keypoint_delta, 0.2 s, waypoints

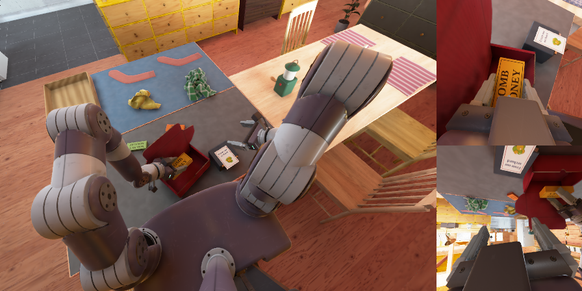R 76 560 373, -64 59 50, -53 13 -84, 94. L -190 719 309, 45 72 52, 76 -1 -64, 57. Base. Camera 846, -1 87 49, 100 1 0

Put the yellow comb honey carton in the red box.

R500500500 L504509500495500504503499497 B500500500
